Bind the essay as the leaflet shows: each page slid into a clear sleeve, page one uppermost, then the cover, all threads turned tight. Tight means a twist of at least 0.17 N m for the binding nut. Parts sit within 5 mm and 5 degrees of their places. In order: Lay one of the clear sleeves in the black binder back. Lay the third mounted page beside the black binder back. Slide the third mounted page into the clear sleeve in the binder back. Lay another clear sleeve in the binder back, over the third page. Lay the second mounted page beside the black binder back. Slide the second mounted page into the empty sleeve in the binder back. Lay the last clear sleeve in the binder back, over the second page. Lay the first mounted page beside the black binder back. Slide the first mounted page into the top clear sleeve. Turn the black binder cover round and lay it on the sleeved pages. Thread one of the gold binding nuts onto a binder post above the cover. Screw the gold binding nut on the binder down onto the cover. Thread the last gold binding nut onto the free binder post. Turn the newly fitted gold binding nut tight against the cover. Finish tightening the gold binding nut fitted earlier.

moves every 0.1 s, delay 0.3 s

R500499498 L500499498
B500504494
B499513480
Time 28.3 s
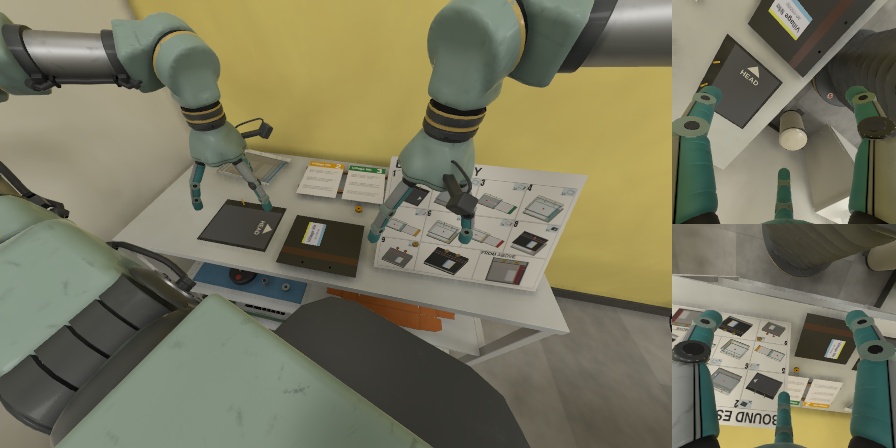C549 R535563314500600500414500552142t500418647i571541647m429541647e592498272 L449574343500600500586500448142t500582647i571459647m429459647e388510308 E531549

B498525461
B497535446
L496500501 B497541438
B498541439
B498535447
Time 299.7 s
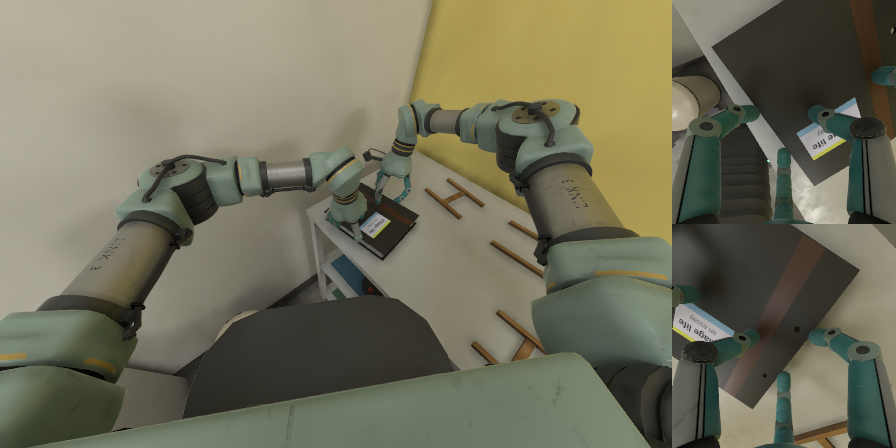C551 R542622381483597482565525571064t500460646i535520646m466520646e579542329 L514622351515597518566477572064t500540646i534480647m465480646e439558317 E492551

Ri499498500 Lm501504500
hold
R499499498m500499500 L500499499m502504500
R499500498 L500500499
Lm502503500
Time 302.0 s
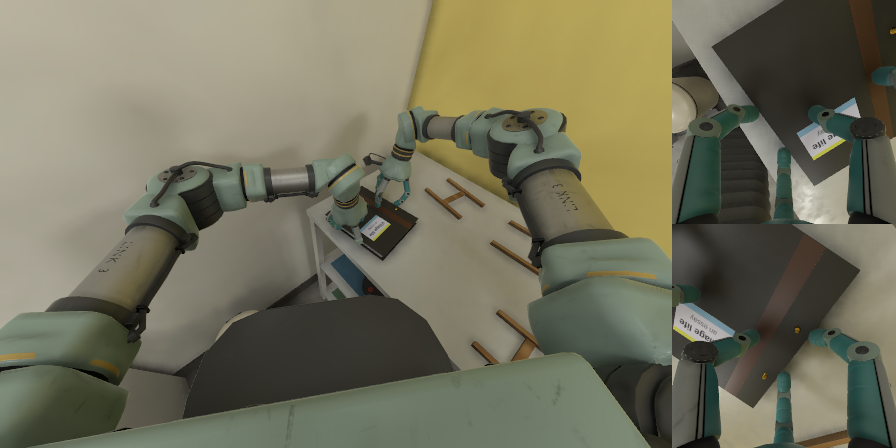C551 R543626382483597482565525571064t500460646i535520647m465520646e578545330 L514626352515597518566477572064t500540646i534480647m465480646e440560317 E492551

hold
R500498499 L499499498
R502498501 L497498496
R504498502 L494498494m501503500
R506498504m500499499 L493498492
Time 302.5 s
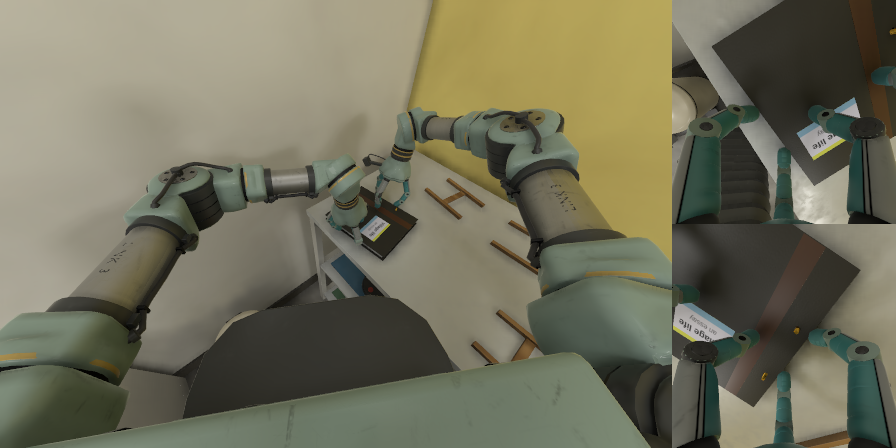C551 R543626382484597482566524571064t500460646i535520647m465520647e578545330 L514626352515597518566476572063t500540646i534480647m465480646e440561317 E492551

R506498504i500501500m500500499 L493499492m500499500
R504499503 L495499494m499497500
R503492501i501502500m500501500 L496493496
R501481499 L498481497
R500470499 L499470498
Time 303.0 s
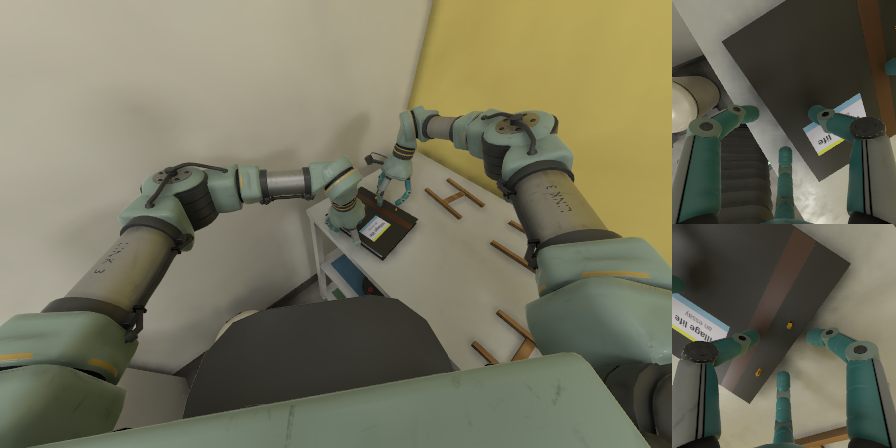C551 R545626384484597482566524571062t500460646i534518647m465519647e577546330 L513626350515597518565476572062t500540646i534480647m466482646e438561316 E492551

R499465498 L499466498
R500471498 L499472498
R499481497 L499482498
hold
R499496498
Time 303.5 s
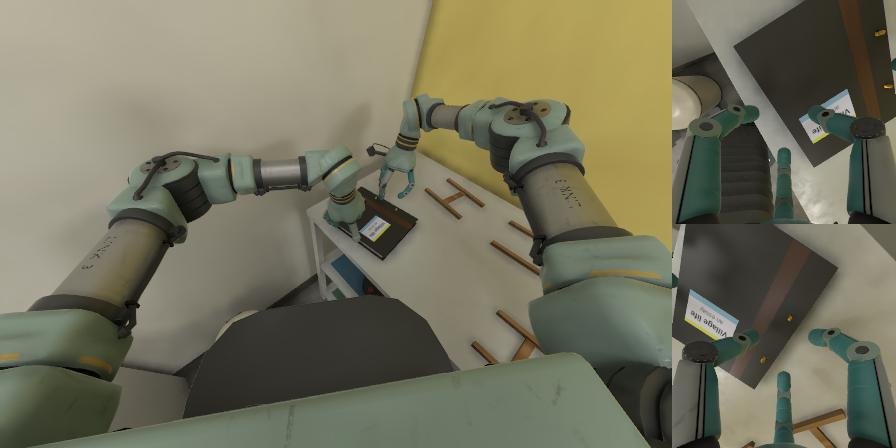C551 R545618384484597482566524572063t500460646i535520647m465520647e577541330 L512618349515597518565476572064t500540646i534480647m465480646e436556317 E492551

hold
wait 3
R498498497 L498499499
hold
hold
R498498498 L498499498
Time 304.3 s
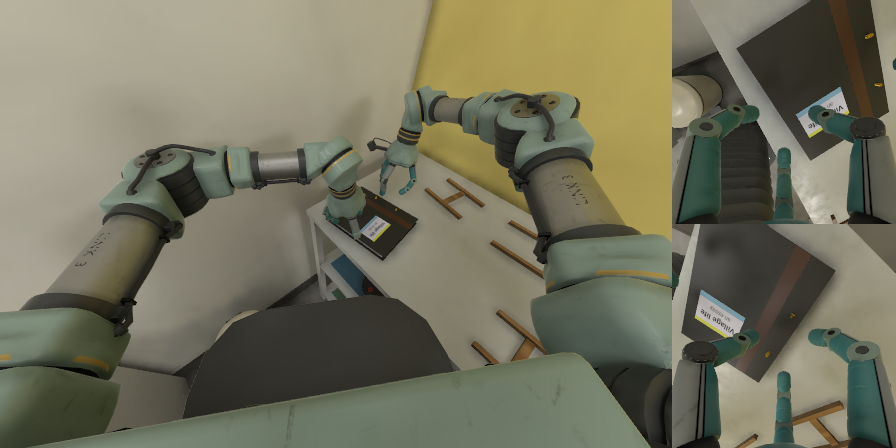C551 R545615384484597482566524571063t500460646i535520647m465520647e578539330 L512615349515597518565476572064t500540646i534480647m465480646e436553317 E492551

hold
hold
hold
Rt500499500i501501500m499501500
Rt500490503i508505503m492505503
Rt500477504i521512503m479512503
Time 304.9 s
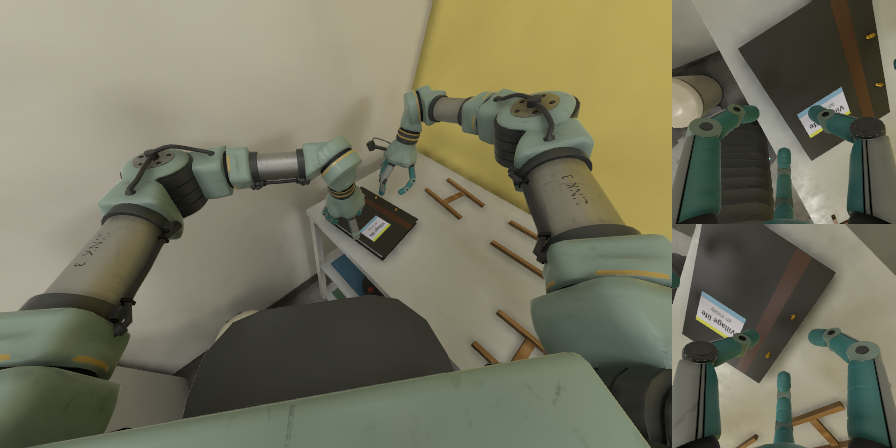C551 R545614384484597482566524571063t500460646i535520647m465520647e578539330 L512615349515597518565476572064t500540646i534480647m465480646e436553317 E492551

Rt500466501i528516501m472516501
Rt500470497i528516497m472516497
Rt500482497
Rt500490498
Rt500495499i503502499
hold
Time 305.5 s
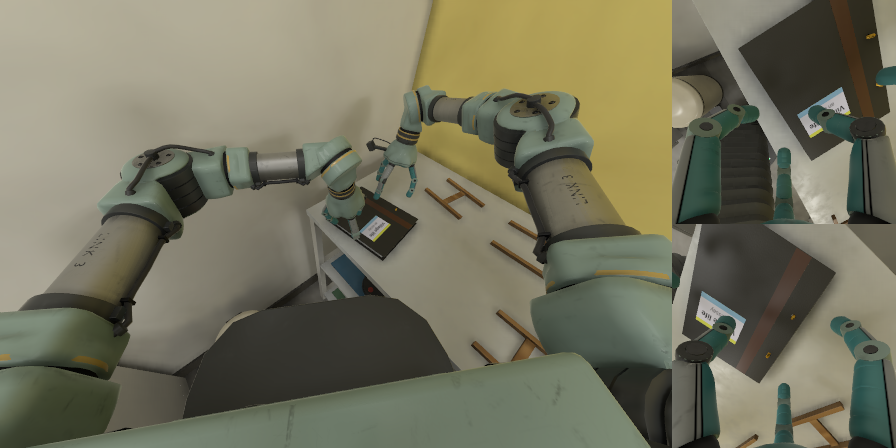C551 R545615384484597482566524571128t500427649i562536649m438536649e578539330 L512615349515597518565476572064t500540646i534480647m465480646e436553317 E492551

R504498495t500510500i494497500m506497500 L500498501500500499500
R514496488501500499500t500513500i489494500m510494500 L501497506501501498500
R528495479502501498500t500512500i490494500m510494500e534486488 L503496512502502496500
R542493469504501497500t500508499i491495499m509494499 L505496517504503495500
R554492461505502496500t500506500i490494500m510494500 L507495522505504494500
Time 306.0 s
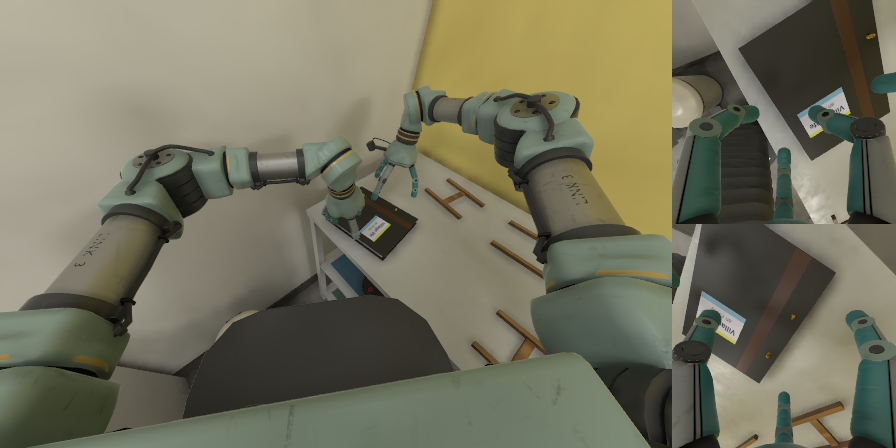C551 R545615384484597482566524571142t500419647i569540647m431540647e578539330 L512615349515597518565476572064t500540646i534480647m465480646e436553317 E492551

R563492454505502495500t500505500i490494500m510494500e570486462 L508495527506505493500
R569492450505502495500t500506500i489494500m511494500e571492455 L509494531507505492500
R571491449505502494500t500507500i490494500m510494500e571500447 L510494534508506491500
R572491449505502494500t500508500i490494500m510494500e566504443 L510494534508505491500
R571491449505502494500t500508500i490494497m510494497e562511438 L509494532508505492500
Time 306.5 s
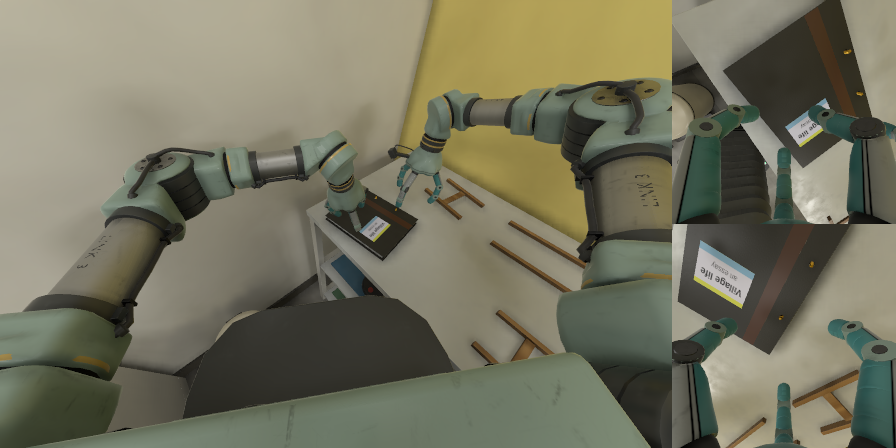C551 R562613373488598487568518571108t500435647i553530647m448530647e600531320 L514614357523595522567469568064t500540646i534480647m465480646e436555317 E492551

R569491451505502495500t500508500i490494493m510494493e555514436 L508494529507504493500
R564492454505502495500t500509500i490494490m510494490 L506495525507504494500
R555493461504501496500t500509500i489494489m511494489 L505496521506503494500
R543494468503501496500t500511494i490494492m510495492e525516457 L504496517505503495500
R530495477502501497500t500512490i497498496m503498496 L503497512
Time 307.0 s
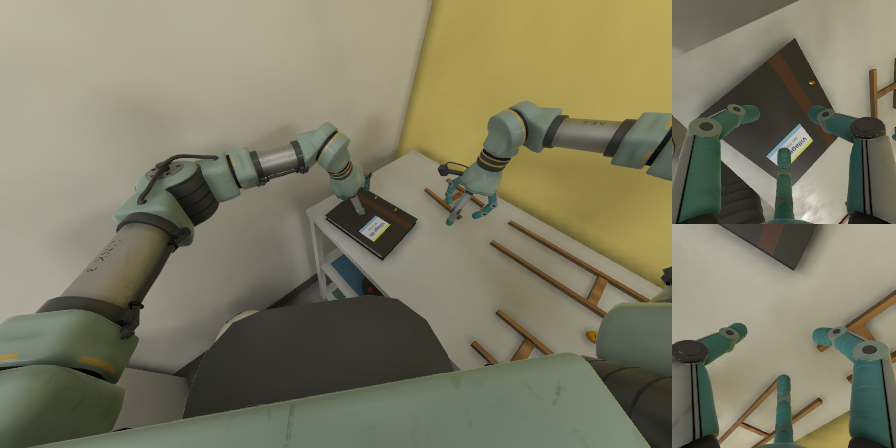C551 R591610353495600495571507570075t500447647i536521644m464521644e628533295 L519612371535589529567455559064t500540646i534480647m465480646e438559317 E492551

R517497487t500512487i498499499m502499499 L502498507502501498500
R508498494t500512491i497499500m503499500
Rt500509495
Rt500502502i495497497m505497497
Rt500493504i499499500m501499500
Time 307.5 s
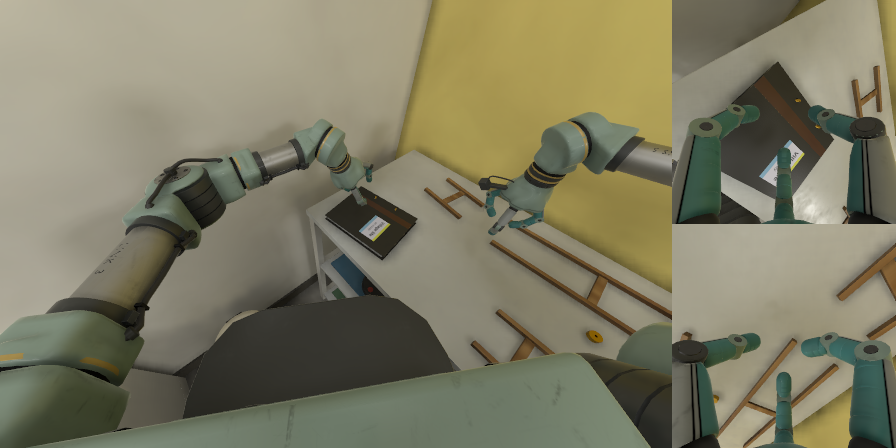C551 R609608341499600500572500569046t500465637i525514633m475515633e639538277 L521611379541585532566448554064t500540646i534480647m465480646e440561317 E492551

Rt500499499
Rt500502497
R499498499t500504497
R499498500t500504499
hold
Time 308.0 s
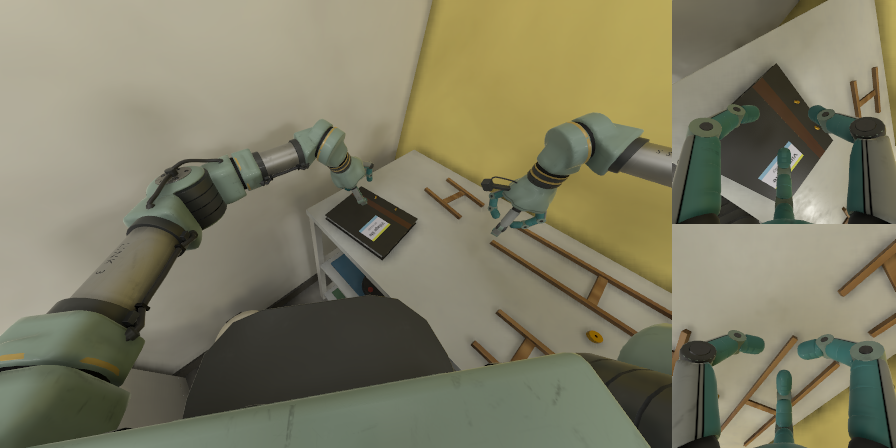C551 R610608341500600500572500569039t500468636i522513632m478513632e639538277 L521611379541585533566447553064t500540646i534480647m465480646e440561317 E492551

hold
hold
hold
B497498501
B489495503
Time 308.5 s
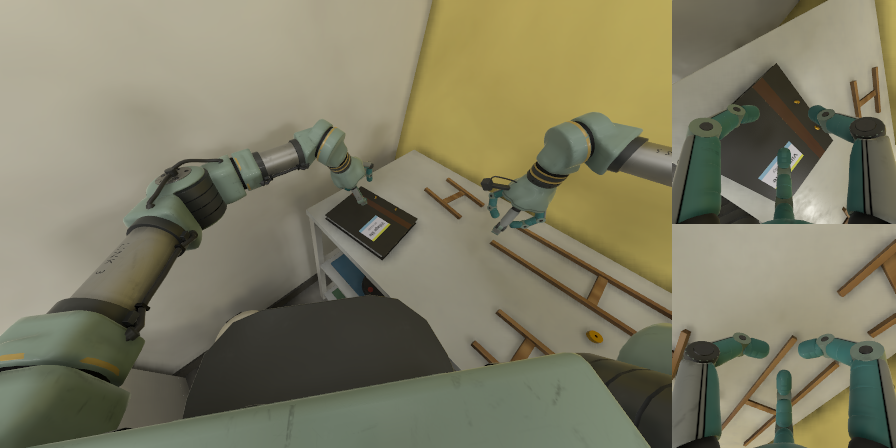C551 R609608341500600500572500569035t500474632i522513633m478513633e639538277 L521611379541585533566447554064t500540646i534480647m465480646e440561317 E492551

B480491506
B471486508
B462482510
L500498497 B454478513
B448475515
B443472516
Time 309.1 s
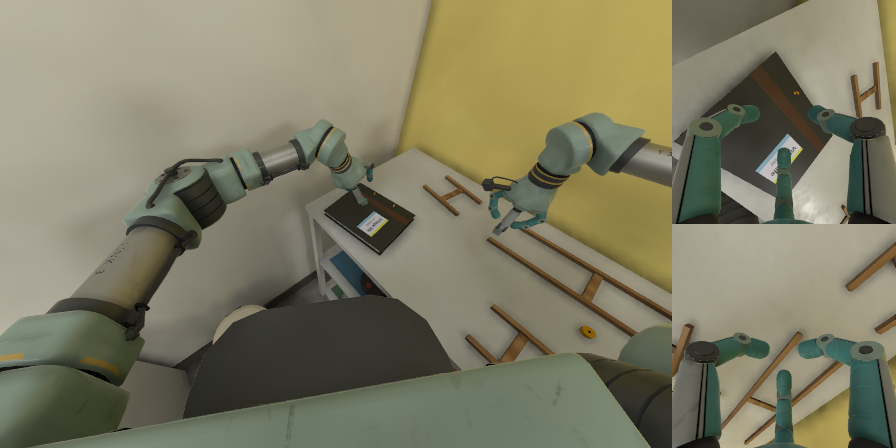C551 R610608340500600500572500569035t500474632i522513633m478513633e640538275 L521611378542585532566447554064t500540646i534480647m465480646e441560316 E492551

B439471517
B437469518
B436469518
B436469518
B437469517
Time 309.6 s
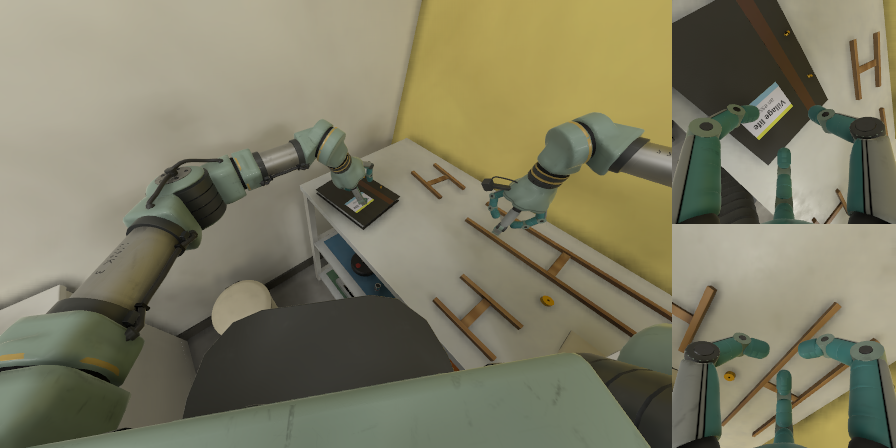C551 R610608340500600500572500569035t500474632i522513633m478513633e639538276 L521611378541585533566447554064t500540646i534480647m465480646e440561316 E492551

B440470517
B444473515
B450476514
B457480512
B465483510
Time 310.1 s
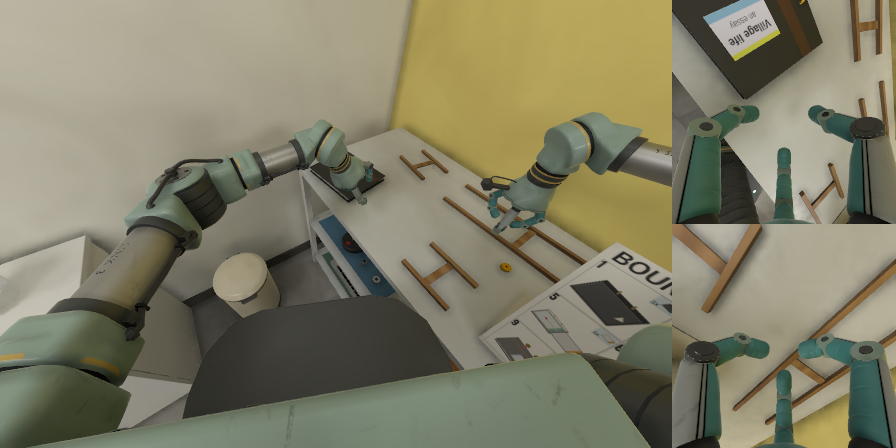C551 R609608341500600500572500569035t500474632i522513633m478513633e639538278 L521611379541585533566447553064t500540646i534480647m465480646e440561317 E492551

B473487507
B482491505
B491496503
hold
hold
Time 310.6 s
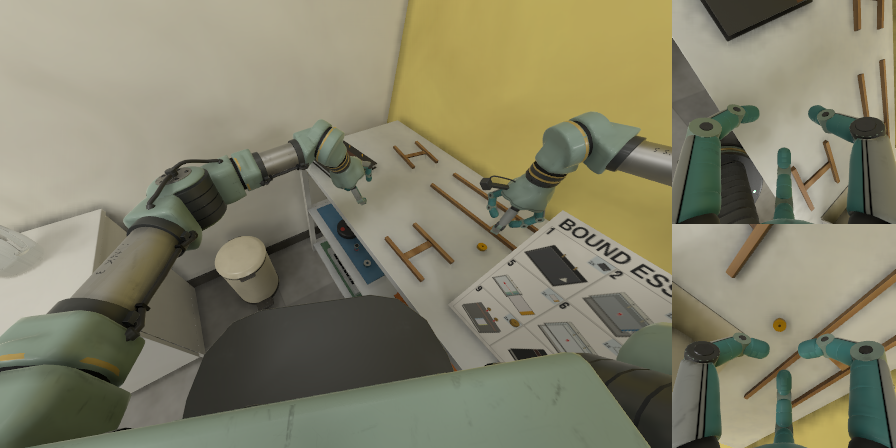C551 R609608342500600500572500569035t500474632i522513633m478513633e638538279 L520611380541585533566447553064t500540646i534480647m465480646e439561318 E492551

R499498499
hold
hold
hold
hold
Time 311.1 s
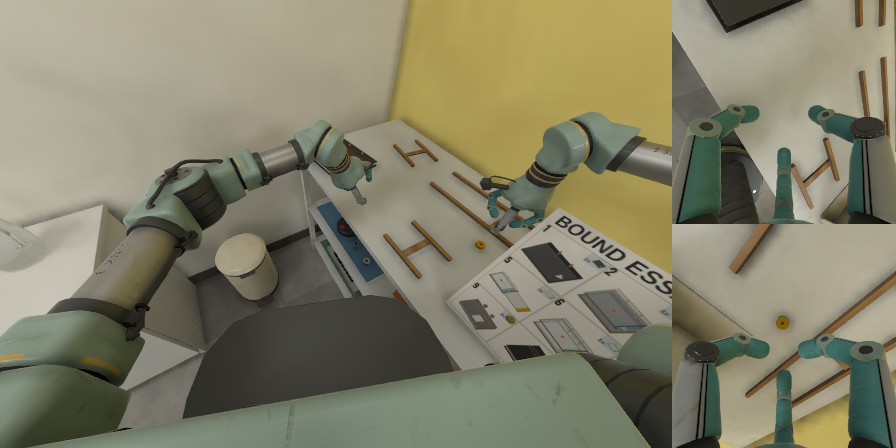C551 R609608341500600500572500569035t500474632i522513633m478513633e639538277 L521611379542585532566447554064t500540646i534480647m465480646e440561316 E492551

hold
hold
hold
hold
R498511499
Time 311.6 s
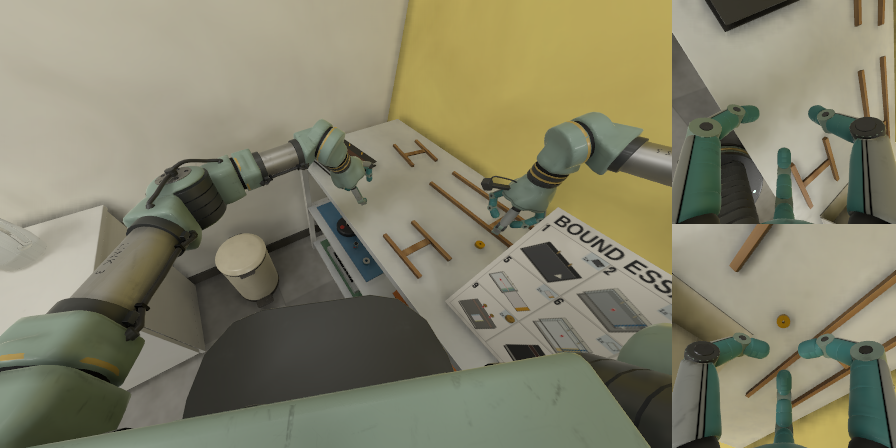C551 R609608341500600500572500569035t500474632i522513633m478513633e639538277 L521611379541585533566447553064t500540646i534480647m465480646e440561317 E492551

R497524499
R496540499
R495547499
R496548499
R496543499
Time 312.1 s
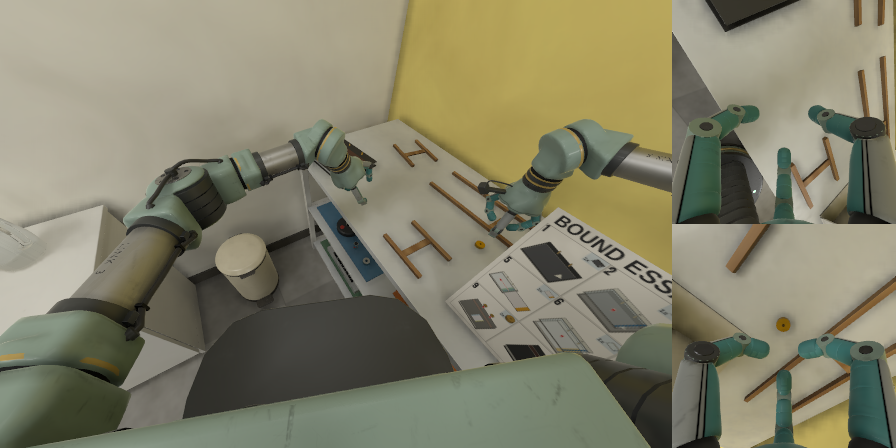C551 R609613341500600500572500569035t500474632i522513633m478513633e638539278 L521611379541585533566447553064t500540646i534480647m465480646e440561317 E492551

R497535499
R498527499
R499516499
hold
hold
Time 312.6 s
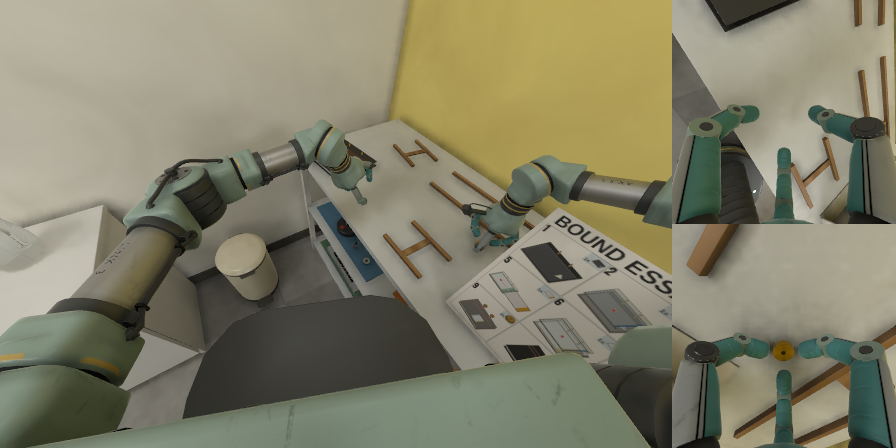C551 R608631341500600500572500569035t500474632i522513633m478513633e637543282 L521611379541585533566447554064t500540646i534480647m465480646e440561317 E492551

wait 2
Rt500508500i496497500m504497500
Rt500510500
Rt500509500i495498500m505497500
Rt500502500i495498500m505498500
Rt500502500i495498500m505498500
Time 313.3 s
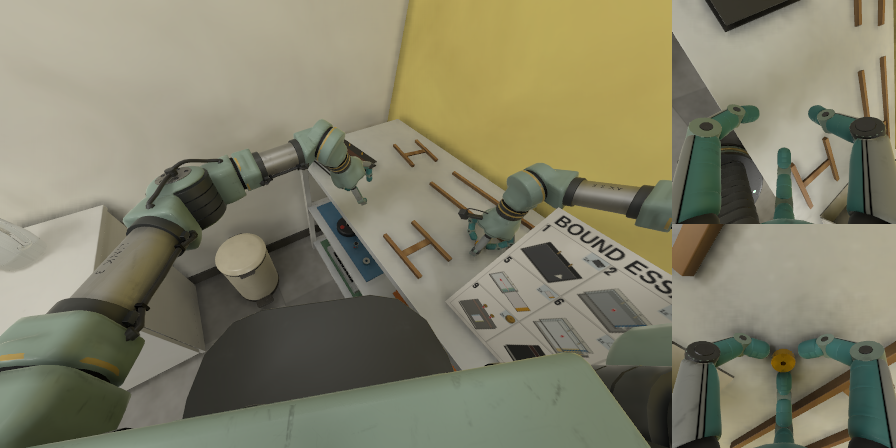C551 R608634341500600500572500569033t500476633i522512633m478512633e636545283 L521611379541585533566447554064t500540646i534480647m465480646e440561317 E492551

Rt500500498i496498497m504498497
Rt500506495i489494492m511494492
Rt500511492i483490486m517490486
R499496499t500512492m517491487
R499491499t500511493
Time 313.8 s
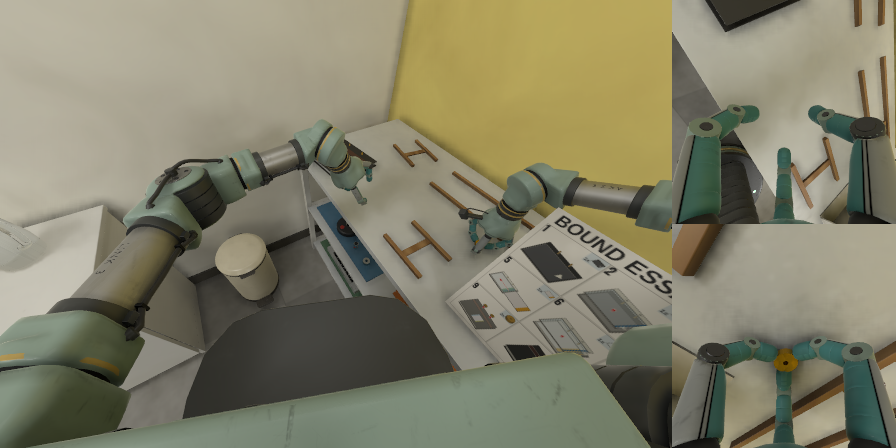C551 R608634341500600500572500569020t500483633i517510633m483509633e636545283 L521611379541585533566447554064t500540646i534480647m465480646e440561317 E492551

R499483499m515493490
R499474498t500510494
R499469499m514493490
R499468499
R499475499t500509494i484492489m514493491
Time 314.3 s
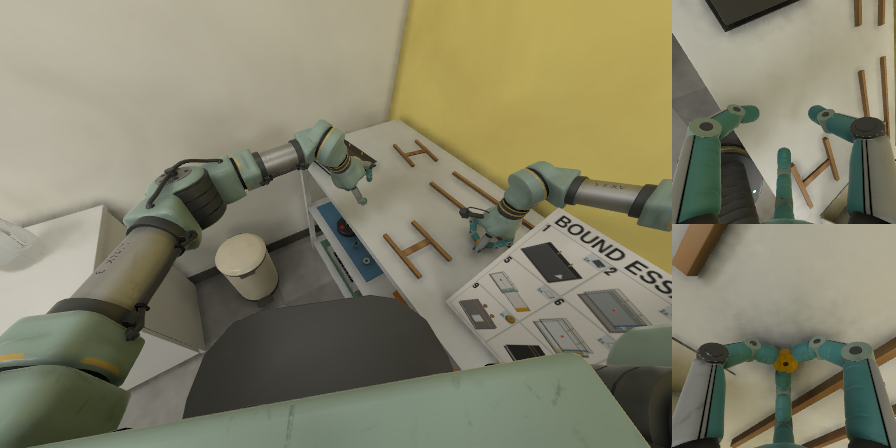C551 R608632341500600500572500569017t500485631i516508631m485508631e636544283 L521611379541585533566447554064t500540646i534480647m465480646e440561317 E492551

R499484499m513493491
Ri485492489
hold
Rt500508495
hold
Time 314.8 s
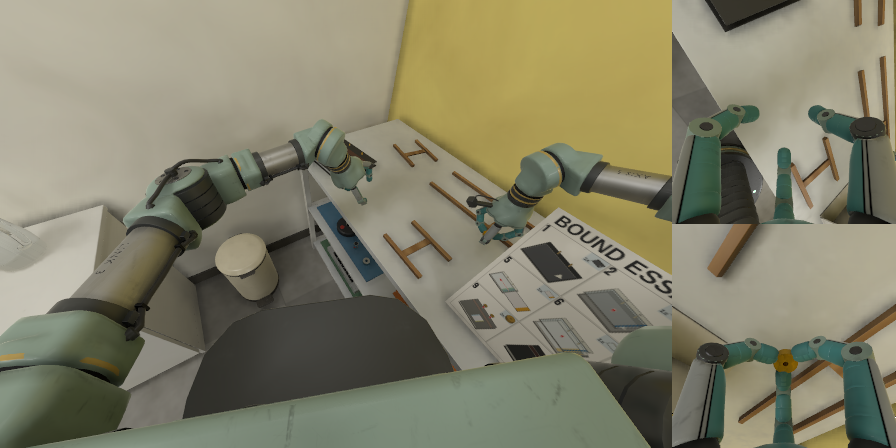C551 R608622341500600500572500569017t500485631i516508631m485508631e638542280 L521611379541585533566447553064t500540646i534480647m465480646e440561317 E492551

R498497499
R491492505500497499500 L498499499
R481485513500493500500e488489522 L497500499
R468476525500488500500 L497501499
R458471534500485500500m513494492 L498502498
R448471542500481500500 L500503498
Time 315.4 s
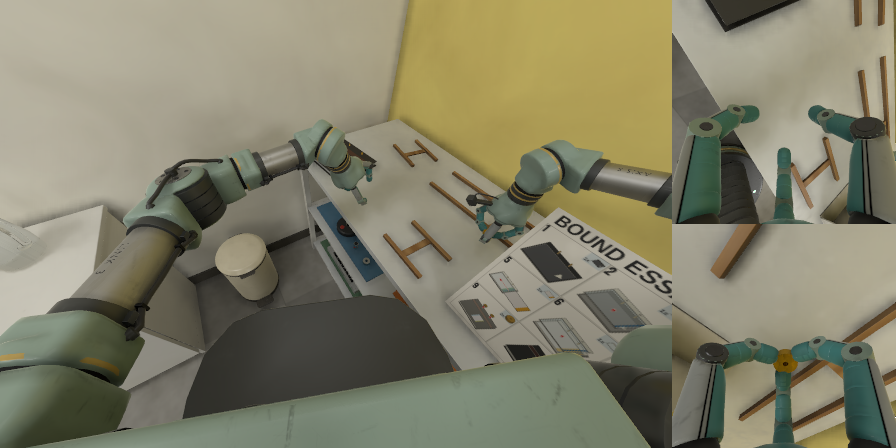C551 R607621342500600500571500570017t500485631i516508631m485508631e637542281 L521611379541585533566447553064t500540646i534480647m465480646e439561317 E492551

R441477548500478500500 L500503498
R437487552500476500500 L501503498
R436498552500475500500 L501503498
R440509548501477500500 L501503498
R447516542501480500500 L500502498
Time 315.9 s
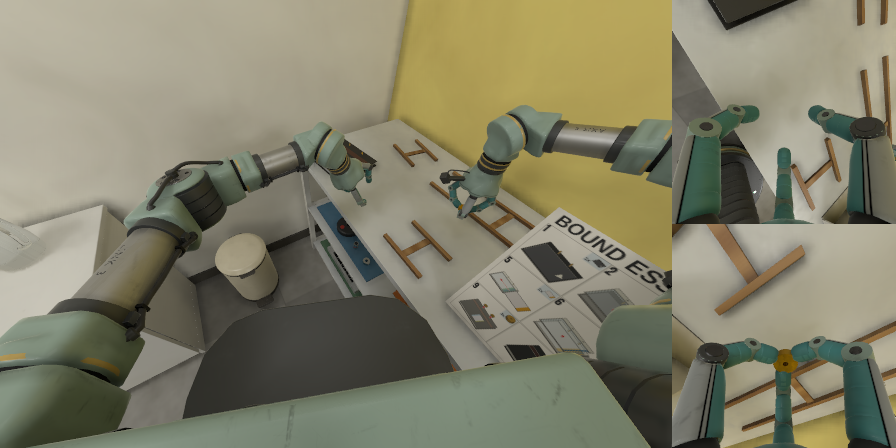C551 R588611358500600500552500585017t500485631i516508631m485508631e627534297 L521612379541585533566447554064t500540646i534480647m465480646e439562317 E492551

R459518532501484500500t500509494i484491488m514493490 L500502498
R469516524501488500500 L500501497
R482510513
L500499498501500500500
R497500501
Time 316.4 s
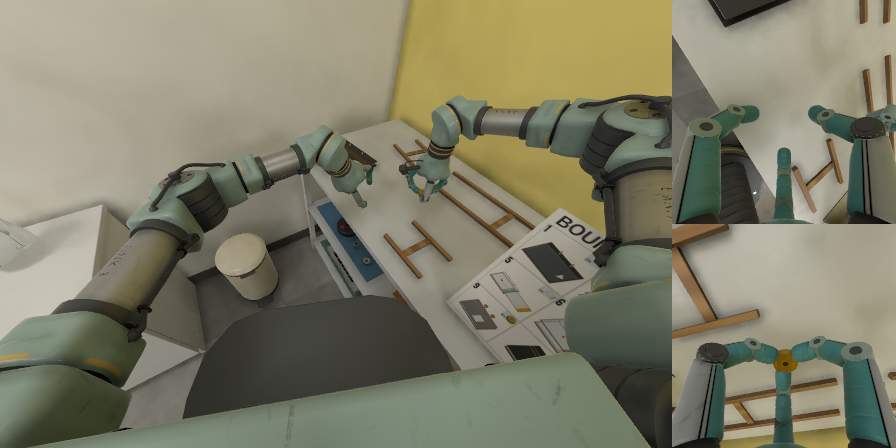C551 R567616376500600499525501597017t500485631i516508631m485508631e605535317 L521614378541585533566447553064t500540646i534480647m465480646e440563316 E492551

hold
hold
hold
B502501500
B507503500
B514505499
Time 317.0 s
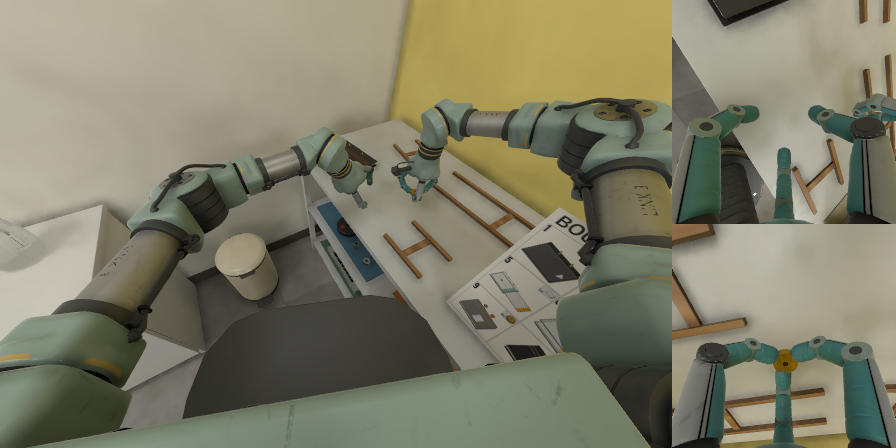C551 R564618379500600500521500598017t500485631i516508631m485508631e599537321 L521614378541585533566447553064t500540646i534480647m465480646e440563316 E492551

L498500500 B521508498
B529512498
B536515498
B541516498
B545518497
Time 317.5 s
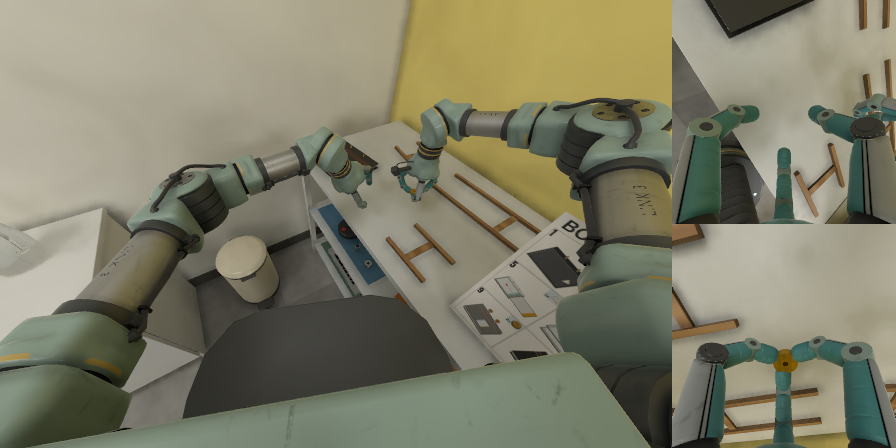C551 R564618379500600500521500598017t500485631i516508631m485508631e598537322 L521614379541585534566447553064t500540646i534480647m465480646e440563317 E492551

B549520497
B552521497
B554521497
B555521497
B554521497
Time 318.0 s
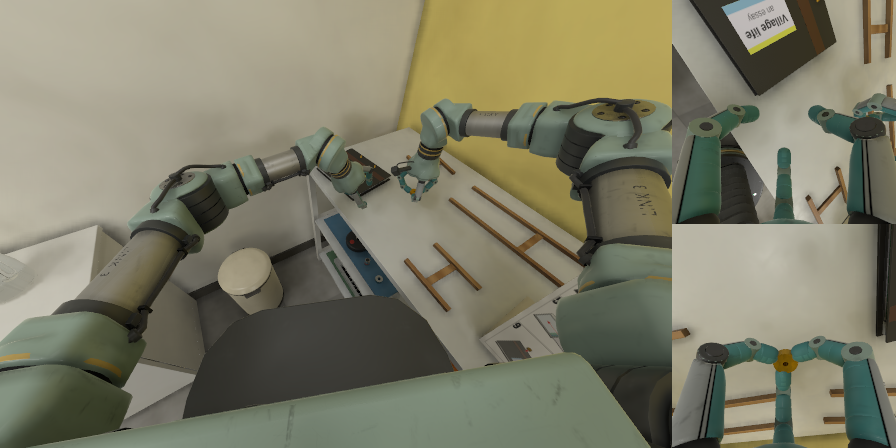C551 R564618379500600500522500598017t500485631i516508631m485508631e599537321 L521614379541585533566447553064t500540646i534480647m465480646e440563316 E492551

B552521497
B548520497
B544518497
B539515498
Rm514494491 B534513498
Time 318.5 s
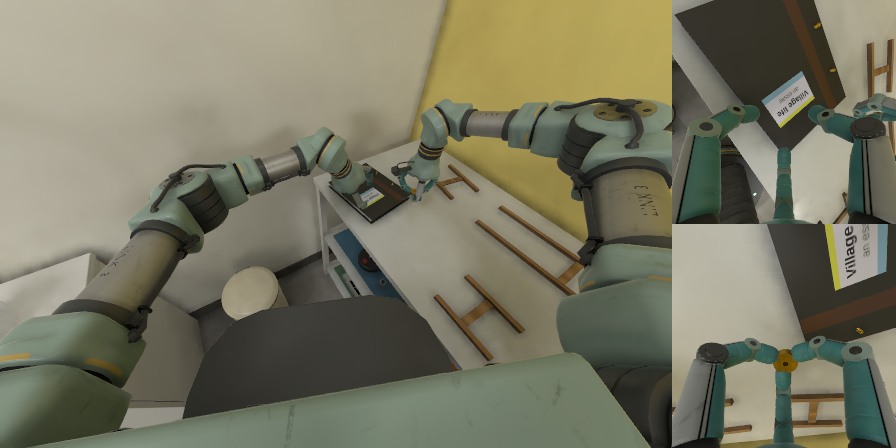C551 R564618379500600500521500598017t500485631i516508631m485508631e600537320 L521615378541585533566447553064t500540646i534480647m465480646e440563316 E492551

B527511499
B520508499
B512505499
hold
hold
